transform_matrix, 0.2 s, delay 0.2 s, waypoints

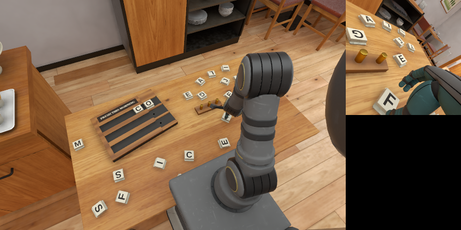R 357 -210 50, 0 0 -100, 57 -82 0, 46, tips 13 10 105, 20 68 106, 6 69 106. Base. Camera 20 244 794, 49 -24 -84, -43 -90 0
matrix: 0.824 0.566 -0.001 0.357 0.566 -0.824 0.002 -0.210 0.000 -0.002 -1.000 0.050; gripper: 0.046; thumb: 0.013 0.010 0.105; index: 0.020 0.068 0.106; middle: 0.006 0.069 0.106
base: 0.000 0.000 0.000

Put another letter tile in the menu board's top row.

matrix: 0.825 0.566 0.001 0.358 0.566 -0.825 0.001 -0.213 0.002 0.000 -1.000 0.028; gripper: 0.045; index: 0.020 0.068 0.105; middle: 0.006 0.068 0.105
